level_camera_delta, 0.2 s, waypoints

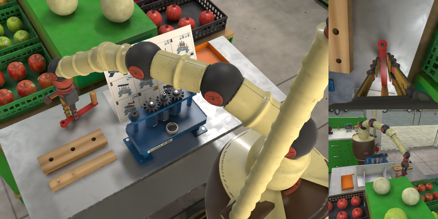R -345 1195 857, -1 100 0, -69 0 73, 21. Base. Camera 1233, 3 80 60, 100 -3 0

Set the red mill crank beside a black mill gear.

R503450499500500499479 B500500500
